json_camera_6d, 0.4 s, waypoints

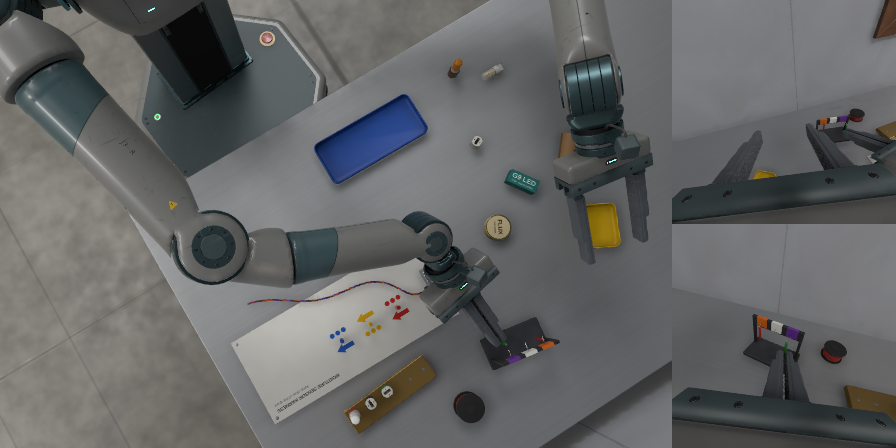R 288 202 1027, 56 70 43, -75 66 -9, 4. L 436 31 894, 32 85 41, -92 38 -5, 80. Base. Camera 1892, 0 -13 -99
{"right": {"position": [0.288, 0.202, 1.027], "rotation": [0.345, 0.275, -0.897, -0.750, 0.656, -0.087], "gripper": 0.004}, "left": {"position": [0.436, 0.031, 0.894], "rotation": [0.197, 0.365, -0.910, -0.925, 0.377, -0.050], "gripper": 0.080}, "base": [0.000, 0.000, 0.000]}

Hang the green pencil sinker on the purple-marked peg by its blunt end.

{"right": {"position": [0.288, 0.205, 1.027], "rotation": [0.344, 0.275, -0.898, -0.750, 0.656, -0.087], "gripper": 0.004}, "left": {"position": [0.436, 0.031, 0.894], "rotation": [0.197, 0.366, -0.910, -0.925, 0.378, -0.049], "gripper": 0.080}, "base": [0.000, 0.000, -0.001]}
